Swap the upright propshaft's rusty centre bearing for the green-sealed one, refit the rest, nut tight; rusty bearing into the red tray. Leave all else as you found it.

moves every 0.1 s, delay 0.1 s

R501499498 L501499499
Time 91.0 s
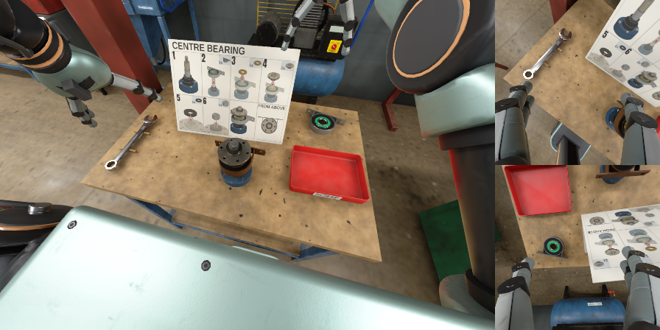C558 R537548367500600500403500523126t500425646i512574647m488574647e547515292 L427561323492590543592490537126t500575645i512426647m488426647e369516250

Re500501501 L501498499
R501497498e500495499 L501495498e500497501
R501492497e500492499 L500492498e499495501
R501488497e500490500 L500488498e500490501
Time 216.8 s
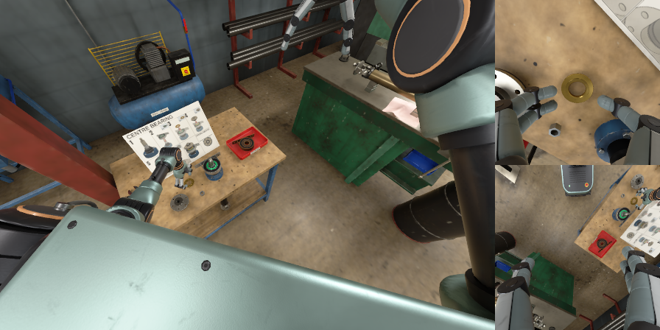C558 R537547366500600500403500523126t500425646i512574647m488574647e546515291 L411706353500600500523500597056t500537635i512464636m488464636e414621278

L501502499
L501507498
L501511498
L501513499
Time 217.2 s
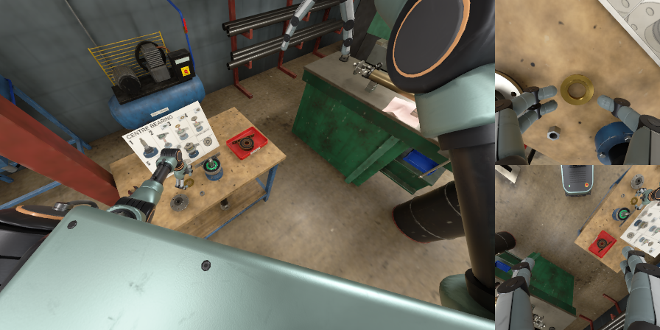C558 R537547366500600500403500523126t500425646i512574647m488574647e546515291 L411709353500600500523500597056t500537635i512464636m488464636e415621278

L501513499
L501511498
L501506499
hold
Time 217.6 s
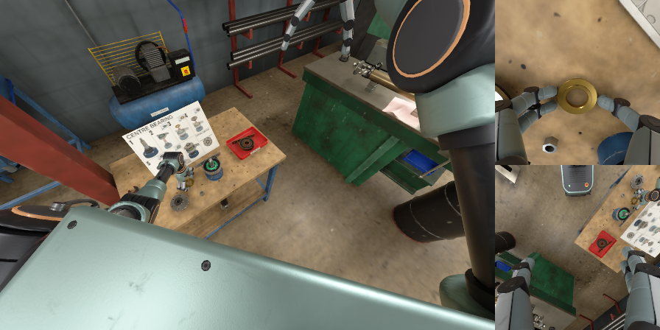C558 R537547366500600500403500523126t500425646i512574647m488574647e546515291 L412714353500600500523500597055t500536635i512464636m488464636e417620281

hold
L500501498t500502500
hold
Lt500502501
Lt500499498i500504495m500505495
Lt500495495i500505495
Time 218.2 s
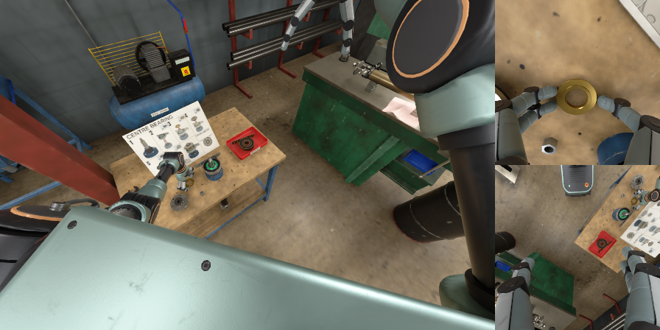C558 R537547366500600500403500523126t500425646i512574647m488574647e546515292 L411714353500600500523500597055t500537634i512464635m488464636e418620282

L500501497i500505496m500505496
Lt500498499i500500499m500500499
Lt500499503i500502500m500502500
hold
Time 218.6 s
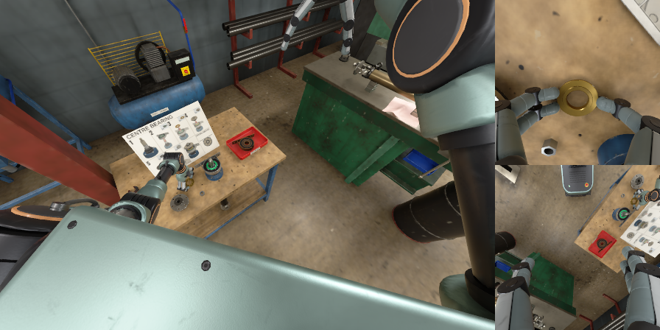C558 R537547366500600500403500523126t500425646i512574647m488574647e546515291 L411715353500600500523500597049t500534630i512468631m488468631e418620282

Lt500497501i500503499m500503499
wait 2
L501500498
Lt500497499
hold
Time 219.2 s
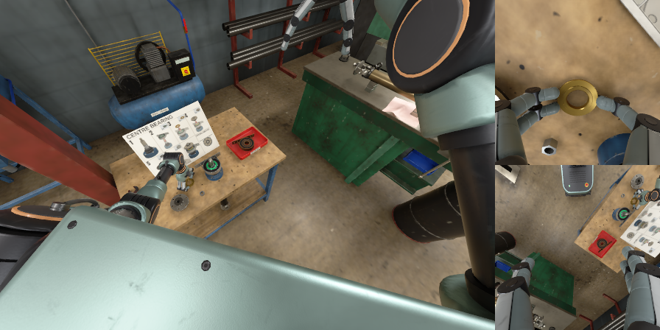C558 R537547366500600500403500523126t500425646i512574647m488574647e546515291 L411715353500600500523500597049t500534632i512469631m488468631e418620282

hold
L501499498
L501498498
L501497498
hold
L500497499t500495498i500503499m500504499
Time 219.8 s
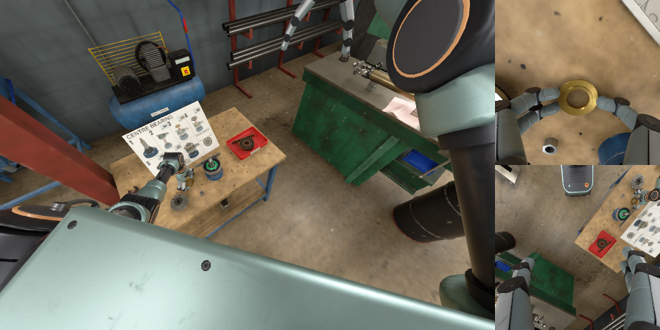C558 R537547366500600500403500523126t500425646i512574647m488574647e546515291 L412714353500600500523500597049t500534632i512469631m488469631e418620281

L500496499
L500496499t500494498i500504499
L501496499i500505499m500505499
L501495499t500493497
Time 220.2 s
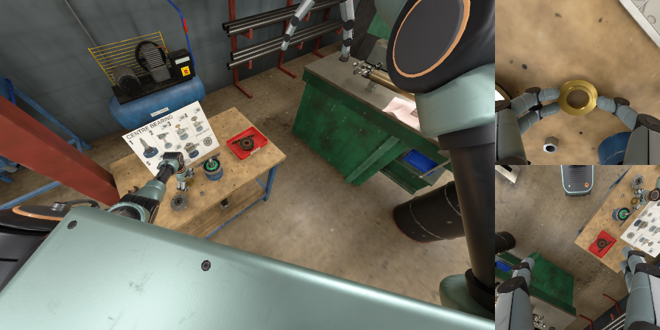C558 R537547366500600500403500523126t500425646i512574647m488574647e546515291 L411714353500600500523500597048t500534632i512469631m488469631e417620281

L501495499t500492497i500506499m500506499
L500495499
L500495498t500491497i500507498m500507498
L501496498
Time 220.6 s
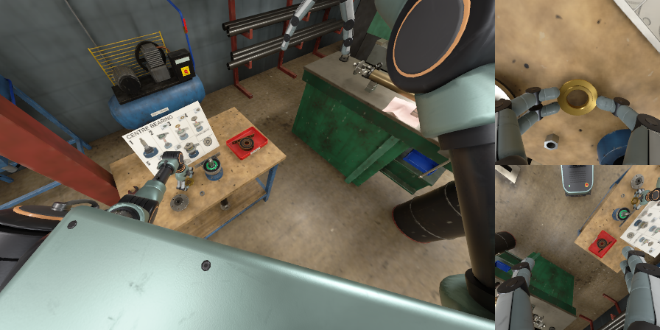C558 R537547366500600500403500523126t500425646i512574647m488574647e546515291 L411712353500600500523500597048t500534632i512469631m488469631e417620280

Lt500490496i500508497m500508497
hold
hold
L502492501t500488495i500509497m500509497
L505484505500501500500
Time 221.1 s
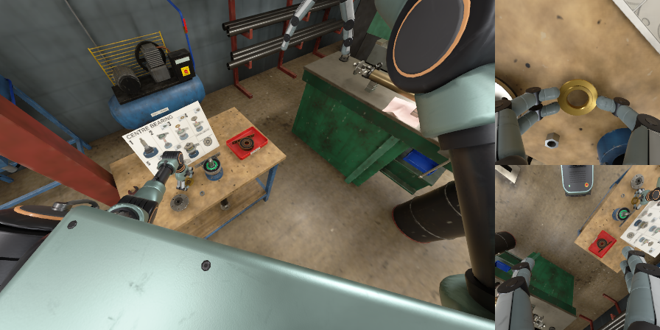C558 R537547366500600500403500523126t500425646i512574647m488574647e546515291 L412712353500600500523500597048t500534632i512469631m488469631e416621280

L508473510500502500500t500487495i500510497m500510497
L512463514500503500500
L515453518500505500500t500486494i500511496m500511496
L517449520500505500500
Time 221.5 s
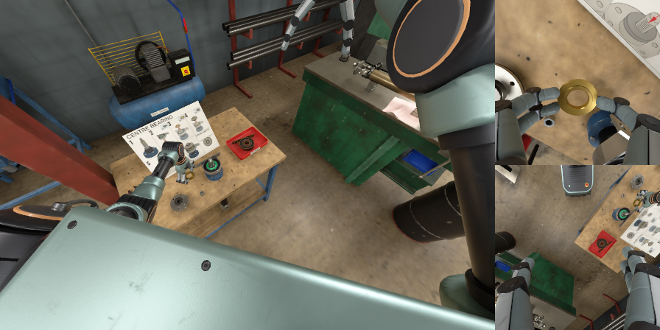C558 R537547366500600500403500523126t500425646i512574647m488574647e547515291 L415699358500600500526500596048t500534632i512469631m488469631e416620280

L520448521500505500500
L523454517500505500500t500484493i500512495m500513495
L532463513500506500500
L540473509500506500500
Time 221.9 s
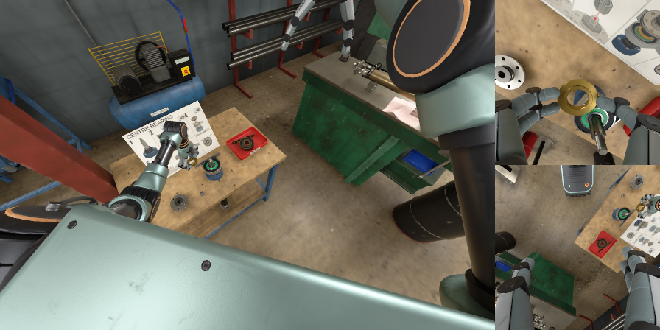C558 R537547366500600500403500523126t500425646i512574647m488574647e546515291 L424679367500600500534500594048t500534632i512469631m488469631e418618286

L546481505500505500500t500483492i500513495m500514495
L544489501500504500500
L534495499500503500500
L520497499
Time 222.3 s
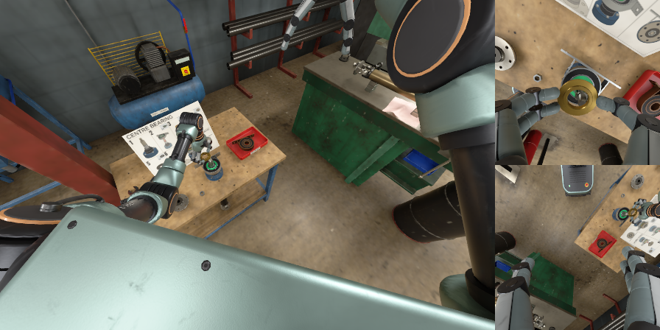C558 R537547366500600500403500523126t500425646i512574647m488574647e546515291 L442673369500600500541500591048t500534632i512469631m488469631e430619290

L509498499
hold
hold
hold
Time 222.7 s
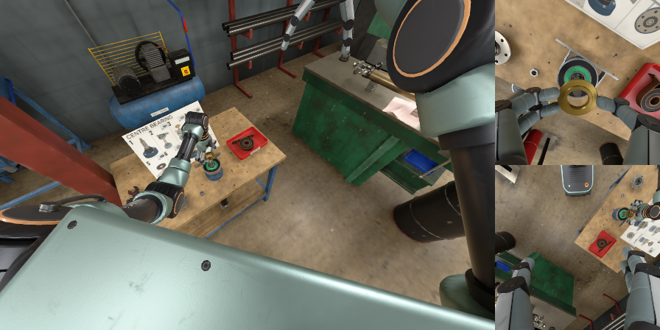C558 R537547366500600500403500523126t500425646i512574647m488574647e546515291 L446672369500600500541500591048t500534632i512469631m488469631e434619290

hold
hold
L500500498501500500500
L499501498502500500500
L499502498503500499500
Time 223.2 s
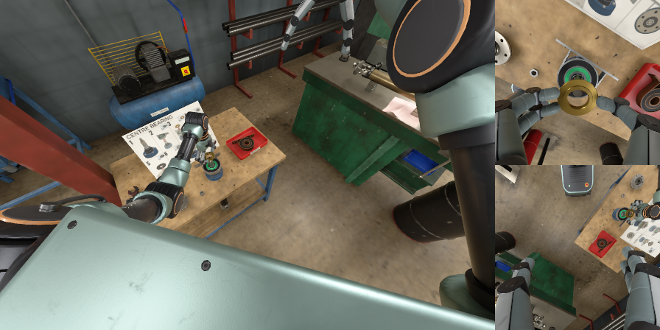C558 R537547366500600500403500523126t500425646i512574647m488574647e546515291 L446673369500600501541500591048t500534632i512469631m488469631e434619290

L500502499
L500503499
L501504499501500500500
L501506498
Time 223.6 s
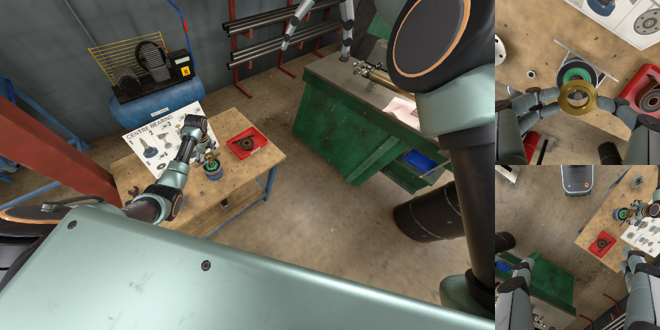C558 R537547366500600500403500523126t500425646i512574647m488574647e546515291 L445674370501600503541497591048t500534632i512469631m488469631e433620289

L501510498
L501512498
L501513498
L500513499
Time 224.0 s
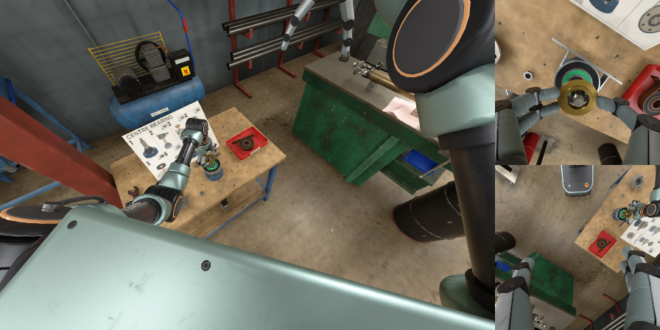C558 R537547366500600500403500523126t500425646i512574647m488574647e546515291 L445679369501600504541496591048t500534632i512469631m488469631e433620288

L500513499
L500513498
L500513498
L500512499
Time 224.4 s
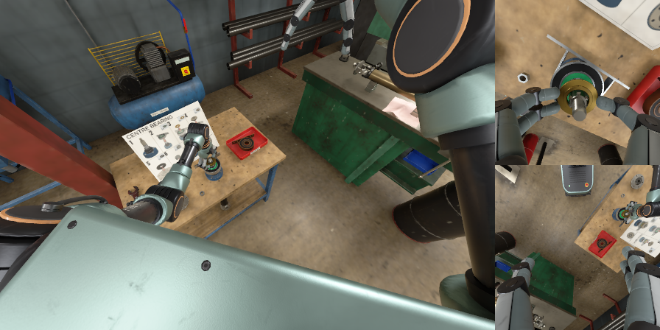C558 R537547366500600500403500523126t500425646i512574647m488574647e546515291 L445685369501600504541496591048t500534632i512469631m488469631e434620288

L500511499
L500508498
L500504498
hold
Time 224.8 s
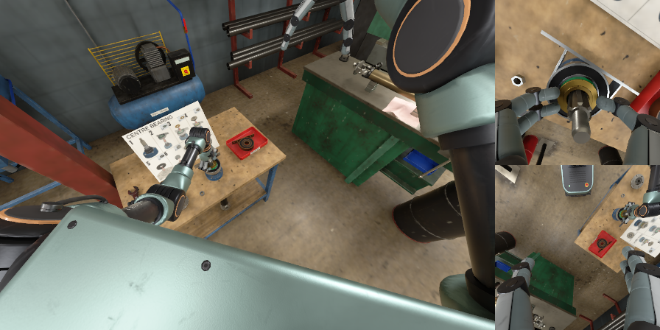C558 R537547366500600500403500523126t500425646i512574647m488574647e546515291 L445690369501600504541496591048t500534632i512469631m488469631e435620288

L500501498
hold
hold
Lt500486494i500510497m500510497
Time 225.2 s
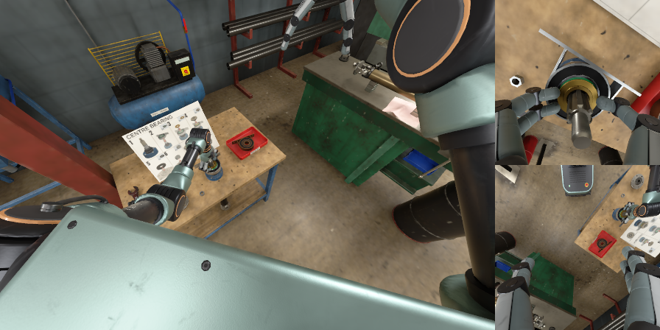C558 R537547366500600500403500523126t500425646i512574647m488574647e546515291 L445691369501600504541496591048t500534632i512469631m488469631e435620288

Lt500495498i500503499m500504499
Lt500501501i500499500m500499500
Lt500503503i500498501m500498501
Lt500503505i500496504m500496504
Li500494506m500495506
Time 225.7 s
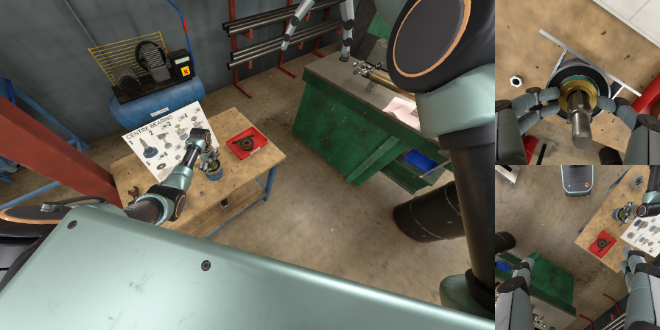C558 R537547366500600500403500523126t500425646i512574647m488574647e546515291 L445691369501600504541496591050t500535633i512469631m488468631e435620288

Lt500501502
Li500498502m500498502
Lt500500499m500499501
Lt500500499
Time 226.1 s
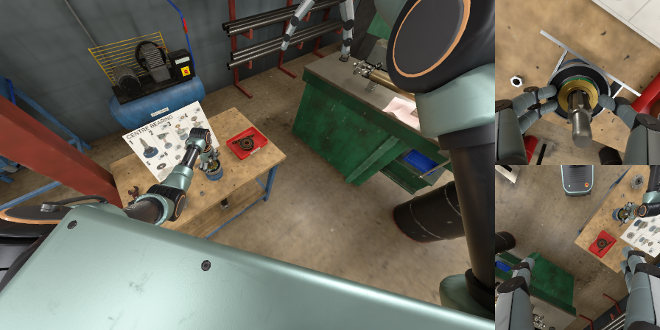C558 R537547366500600500403500523126t500425646i512574647m488574647e546515291 L445691370501600504541496591057t500538637i512463637m488464636e435620289

Lt500501500
Lt500500499
Lt500499500m500498501
Lt500502503i500495507m500494507
L501496499t500511509i500488511m500486511
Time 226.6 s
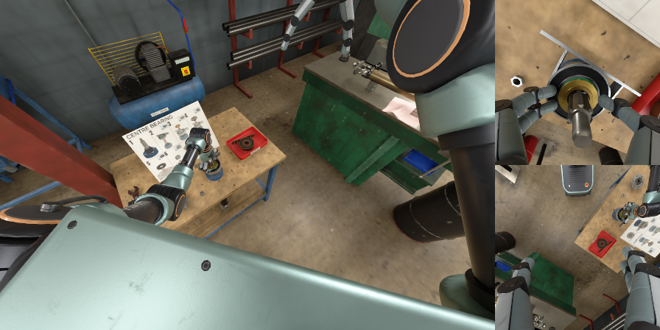C558 R537547366500600500403500523126t500425646i512574647m488574647e546515291 L445691370501600504541496591057t500538636i512463637m488464637e435620289

L500493498t500518509i500479511m500477511
L499488497t500522506i500473506m500472506
L498482496t500516502i500470500m500470500
L499473497i500484498m500481497
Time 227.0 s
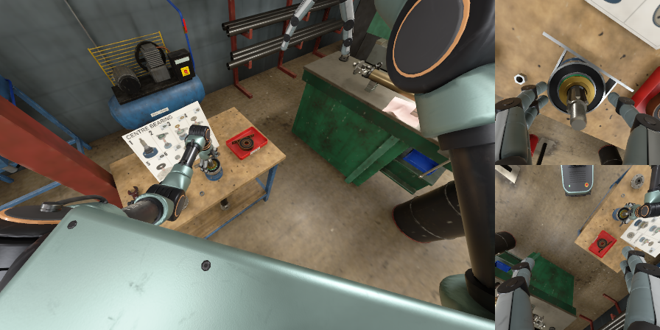C558 R537547366500600500403500523126t500425646i512574647m488574647e546515291 L445687369501600503541497591101t500558646i512441649m488440649e434620288

L499467497i500499498m500499498
L498467495500501500500i500506499m500507499
L495467492
L488471484499501500500t500501500m500503500
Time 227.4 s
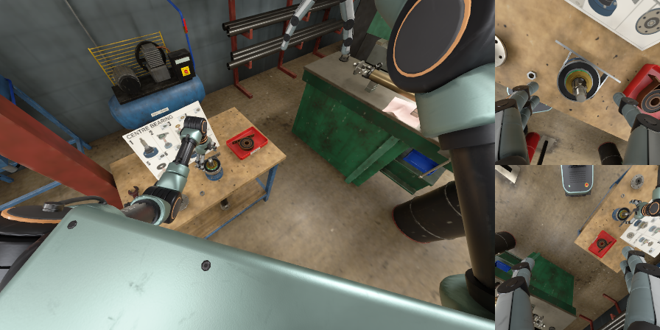C558 R537547366500600500403500523126t500425646i512574647m488574647e546515291 L445673368501600504542496591111t500564646i512436647m488435647e432621287

L480476475499502500500i500501500
L473488468499503500500
L470501463499503500500
L469516461499503500500
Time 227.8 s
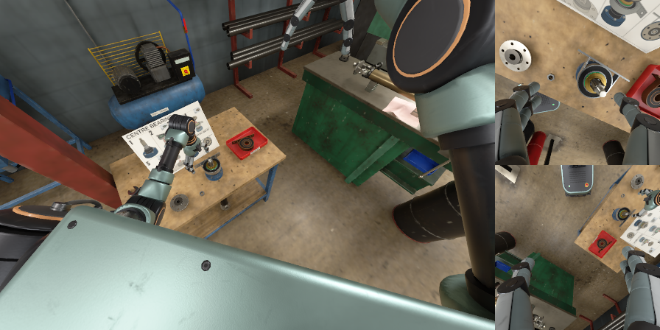C558 R537547366500600499403500523126t500425646i512574647m488574647e546515291 L435666357501600503545497589111t500564646i512437647m488437647e421622280

L470526461499504500500
L470533462499504500500
L471535463499503500500
L471536463499503501500
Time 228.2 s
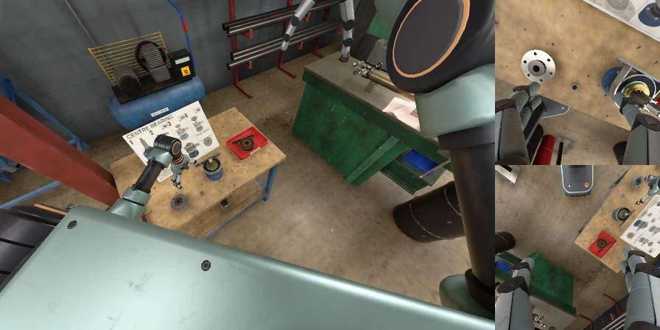C558 R537547366500600500403500523126t500425646i512574647m488574647e547515292 L423678341501600502550498587111t500564646i512437647m488437647e405621264

L471535464499504501500
L475531467499503500500
L478526472499502500500
L485518480500502500500
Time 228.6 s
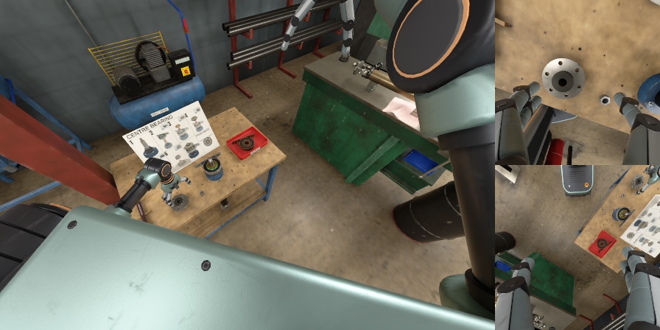C558 R537547366500600500403500523126t500425646i512574647m488574647e547515292 L411693326500600500553500585111t500564646i512437647m488437647e394616251

L490511486
L496504493
hold
hold
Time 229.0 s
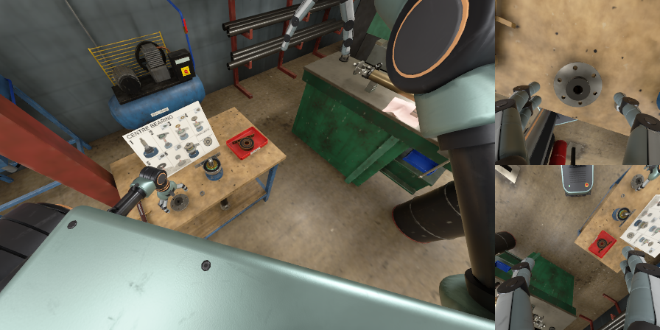C558 R537547366500600500403500523126t500425646i512574647m488574647e547515292 L407698322500600500555500584111t500564646i512437647m488437647e391614247

L501501499
L501505499
L502509500
L502513500
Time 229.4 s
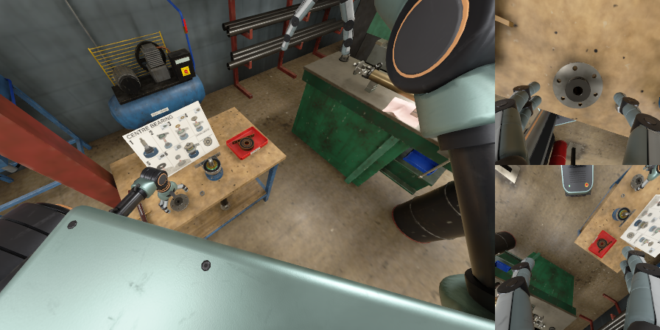C558 R537547366500600500403500523126t500425646i512574647m488574647e547515292 L407699322500600500555500584111t500564646i512437647m488437647e392615247

L501516499
L501515498
L501511499
L500506499
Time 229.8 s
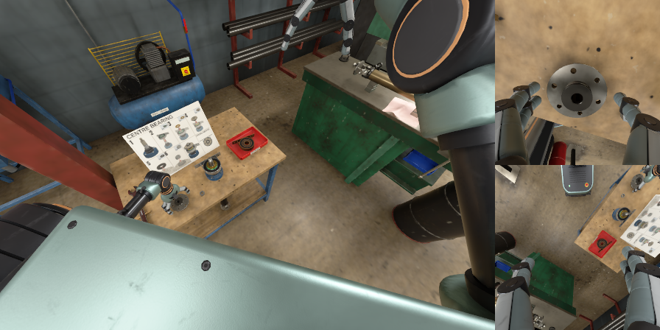C558 R537547366500600500403500523126t500425646i512574647m488574647e547515292 L408706322500600500555500584111t500564646i512437647m488437647e396618248

hold
hold
L501499499
hold
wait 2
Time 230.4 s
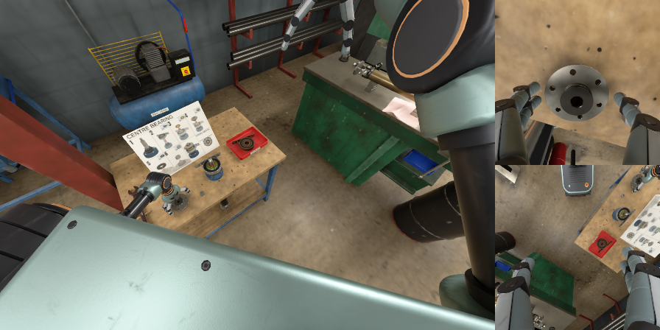C558 R537547366500600500403500523126t500425646i512574647m488574647e547515292 L408708322500600500555500584111t500564646i512437647m488437647e398619248

L500499498499500500500t500492500i500508500m500508500
Lt500488500i500512500m500512500
Li500512500m500512500
Lt500493500i500511500m500511500
Lt500504500i500505500m500505500
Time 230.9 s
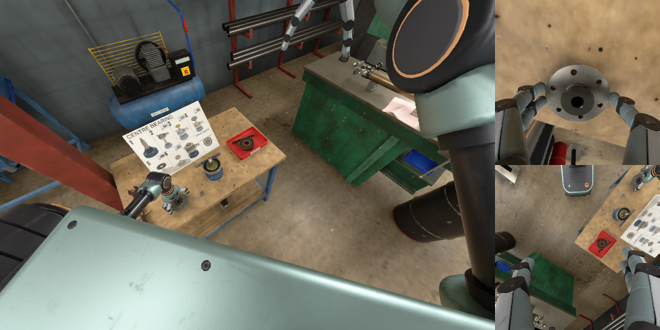C558 R537547366500600500403500523126t500425646i512574647m488574647e547515292 L407708322500600499555500584091t500555646i512447647m488447647e398619249

Lt500500501i500505500
Lt500485501i500514500m500513500
Lt500470499i500524499m500524499
Lt500468497i500526498m500526498
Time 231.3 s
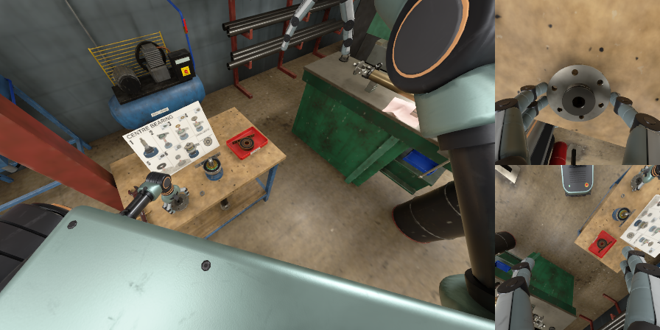C558 R537547366500600500403500523126t500425646i512574647m488574647e547515292 L407708322500600499555501584088t500555646i512450646m488450647e398619249

Lt500465495i500531496m500531496
Lt500464495i500531496
Lt500465495
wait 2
L501495499t500468496i500529496m500529496
L501491500t500469497i500528497m500528497
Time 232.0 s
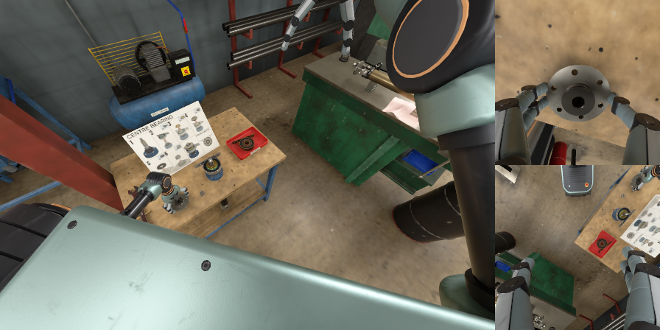C558 R537547366500600500403500523126t500425646i512574647m488574647e547515292 L407708322500600499555501584086t500553646i512451647m488451647e398619249

L502483502t500469497m500527497
L505475505t500470497i500526497m500526497
L512467512
L518463519
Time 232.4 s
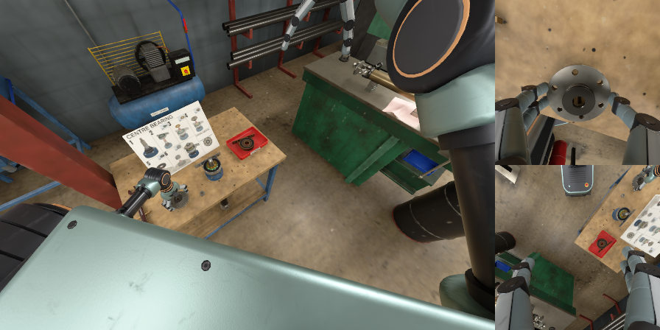C558 R537547366500600500403500523126t500425646i512574647m488574647e547515291 L409701323500600499555501584086t500554646i512451647m488451647e396618248

L525462528t500471498i500525498m500525498
L529464532
L532463536t500472498m500524498
L532463536
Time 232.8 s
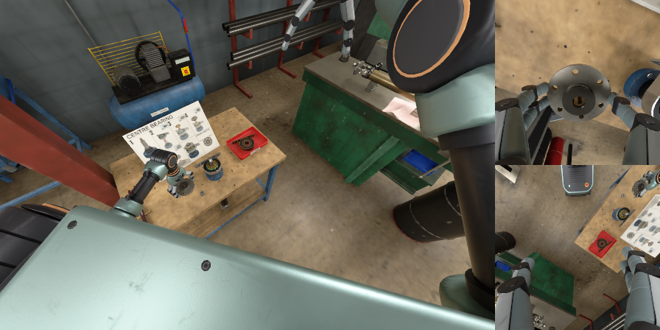C558 R537547366500600500403500523126t500425646i512574647m488574647e547515291 L419686336500600499555501584086t500554646i512451647m488451647e401620257

L532463536
L532465535
L532470535
L533473537
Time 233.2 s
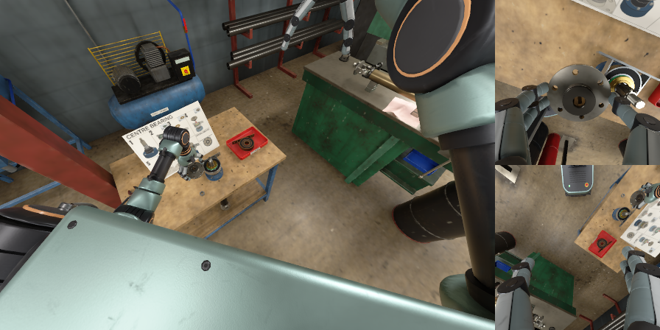C558 R537547366500600500403500523126t500425646i512574647m488574647e547515291 L432673352500600499555501584086t500554646i512452647m488452647e415623272

L531480534
L527487529501501501500
L520492521
L512494511
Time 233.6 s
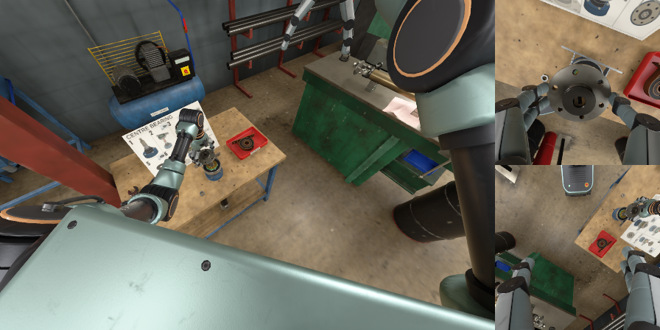C558 R537547366500600500403500523126t500425646i512574647m488574647e546515291 L444666367500600499555501583086t500555646i512452647m488452647e430620288

L506495504
hold
hold
hold
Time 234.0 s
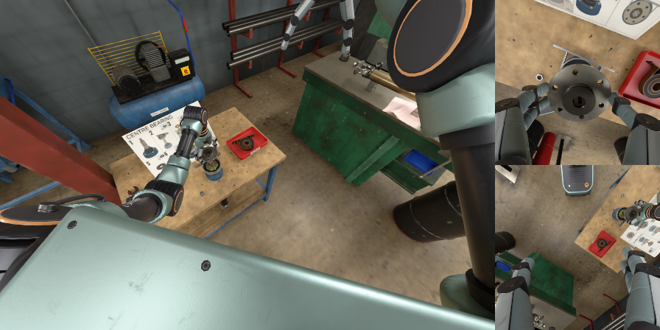C558 R537547366500600500403500523126t500425646i512574647m488574647e546515291 L446666369499600499555501583086t500555646i512452647m488452647e434618291

hold
hold
L500498497
L499500496501499501500
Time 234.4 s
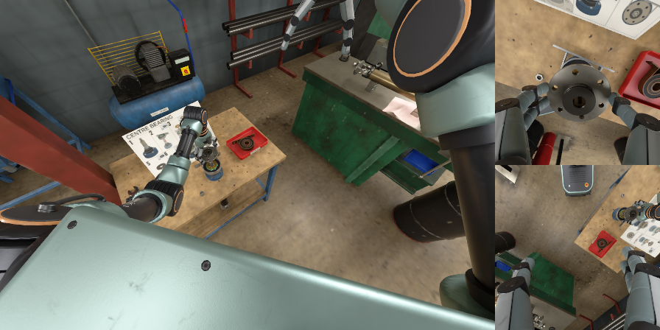C558 R537547366500600500403500523126t500425646i512574647m488574647e546515291 L446666369499600499555501583086t500555646i512452647m488452647e434618291

L500501496
L501501497
L501502498
L501502498
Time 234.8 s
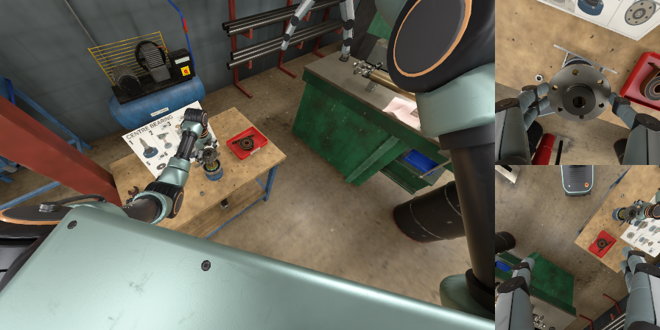C558 R537547366500600500403500523126t500425646i512574647m488574647e546515291 L446668369499600500555501584086t500555646i512452647m488452647e434619290

L501502498
L501502498
L501502498
L501502498
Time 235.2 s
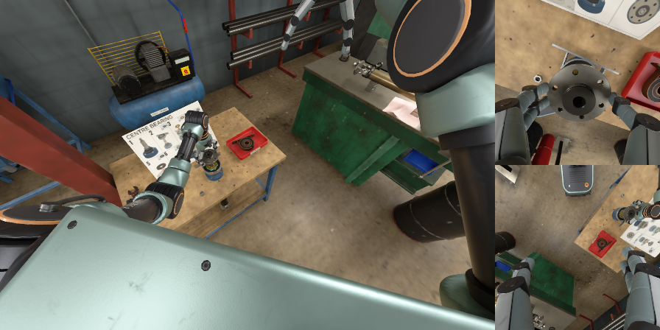C558 R537547366500600500403500523126t500425646i512574647m488574647e546515291 L446671369499600500555501584086t500555646i512452647m488452647e434619289

L501502498
L501502498
L501501498
L501501498
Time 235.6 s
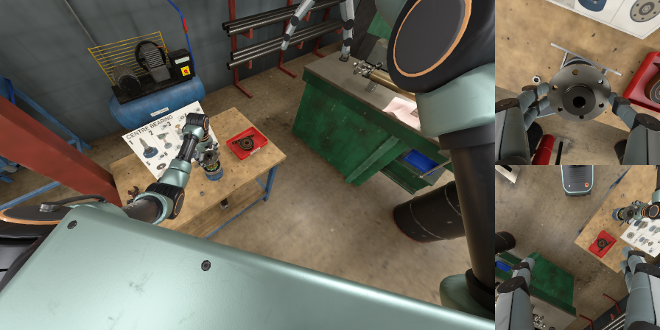C558 R537547366500600500403500523126t500425646i512574647m488574647e546515291 L446674369499600500555501584086t500555646i512452647m488452647e435619289

L501502498
L501502498
L501502499
L501502499
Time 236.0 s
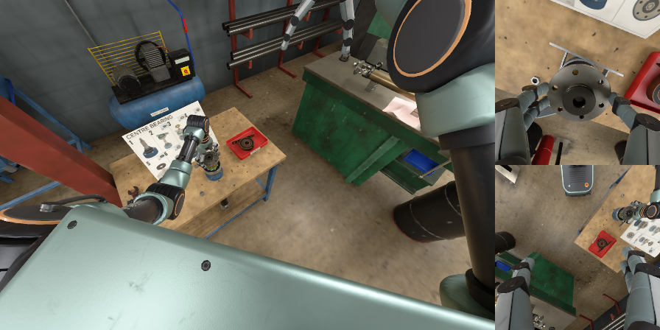C558 R537547366500600500403500523126t500425646i512574647m488574647e546515291 L446676369499600500555501584086t500555646i512452647m488452647e435619289

L501501498
L501501498
L501502498
L501502498
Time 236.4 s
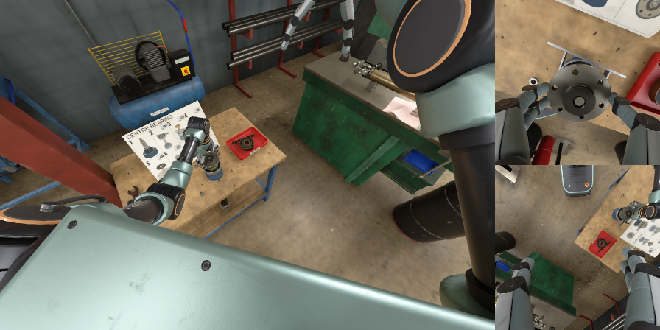C558 R537547366500600500403500523126t500425646i512574647m488574647e546515291 L446679369499600500555501584086t500555646i512452647m488452647e435619289

L501501498
L501501498
L501502498
L501502498
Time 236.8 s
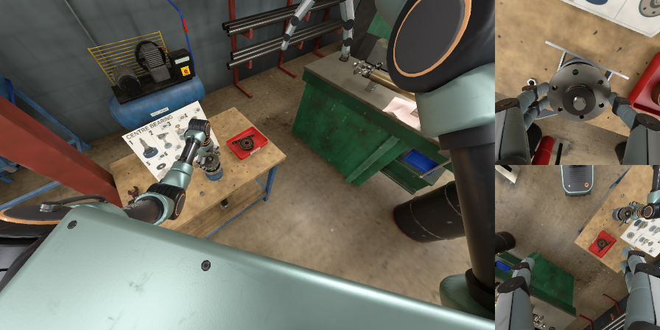C558 R537547366500600500403500523126t500425646i512574647m488574647e546515291 L446681369499600500555501584086t500555646i512452647m488452647e435619289

L501502498
L501501498
L501499498i500523498m500523498
hold
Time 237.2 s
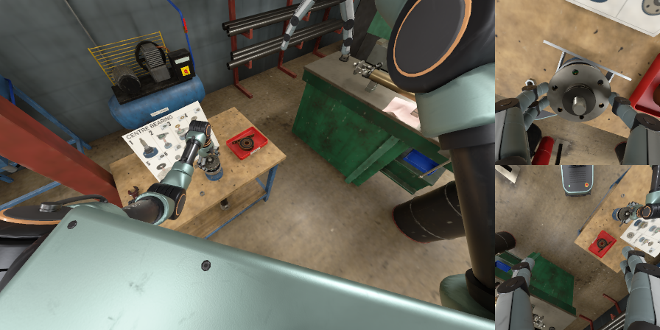C558 R537547366500600500403500523126t500425646i512574647m488574647e546515291 L446683369499600500555501584086t500555646i512452647m488452647e436619289

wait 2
L501501498t500479499i500519499m500519499
Lt500488502i500509502m500508502
Lt500503504i500495503m500494503
Lt500516501i500478501m500478501
